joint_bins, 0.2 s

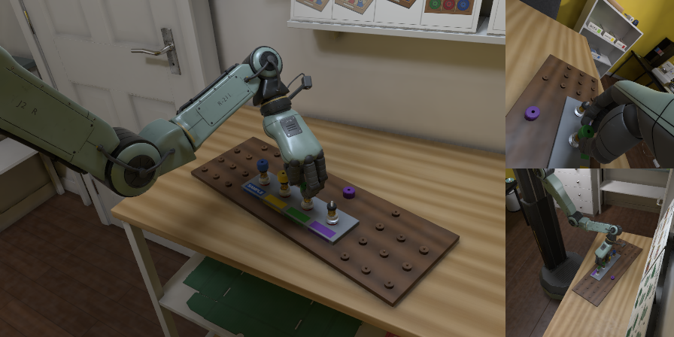R joints -9 27 76 -38 -113 98, 628 -38 890, 0 0 -100, -20 -98 0, 18, tips 19 37 148, 31 74 149, 8 74 149, -13 52 67. Torso joints 706. Base. Camera 142 -632 1473, 43 70 -57, 80 -58 -12

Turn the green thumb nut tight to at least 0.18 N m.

128 128 127 128 128 128 8 127 118 131 129 133 129 128 133 129 128 128 128 128 128 128 128
